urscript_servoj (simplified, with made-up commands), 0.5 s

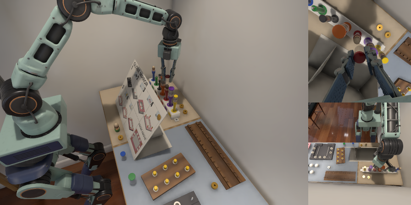R joints -16 42 -15 70 11 70 -50, 626 69 212, 0 -1 -100, 77 -64 0, 25. Torso joints 340. Base. Camera 309 -559 714, 26 67 -70, 93 -36 0
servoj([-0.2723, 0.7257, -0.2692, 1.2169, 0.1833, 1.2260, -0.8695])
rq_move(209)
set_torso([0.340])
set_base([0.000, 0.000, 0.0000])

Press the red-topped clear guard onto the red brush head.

servoj([-0.2771, 0.7660, -0.2491, 1.1773, 0.1885, 1.2171, -0.8794])
rq_move(230)
set_base([0.000, 0.000, -0.0001])
